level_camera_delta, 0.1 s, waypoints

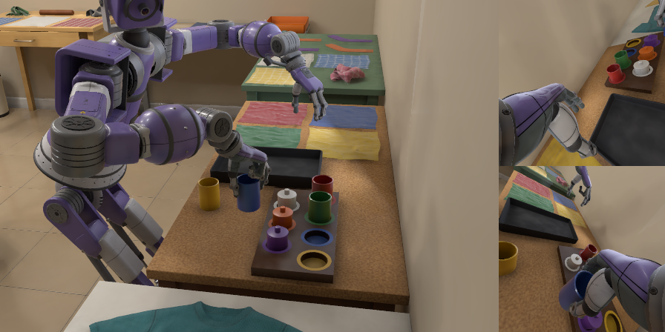R -18 598 1108, 0 100 -1, 77 0 63, 51, tips 15 13 124, 24 78 125, 6 79 125, -10 42 56. L 164 558 1513, 0 100 0, -71 0 71, 72, tips 15 -3 124, 24 -90 126, 6 -90 126, -10 -40 66. Base. Camera 1541, -1 44 90, 100 2 0

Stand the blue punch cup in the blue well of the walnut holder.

R542499489500521500485t501517498i499492499m500492498r500500500 L500500500500500500501t501500500i500500500m500500500r500500499 B500500500
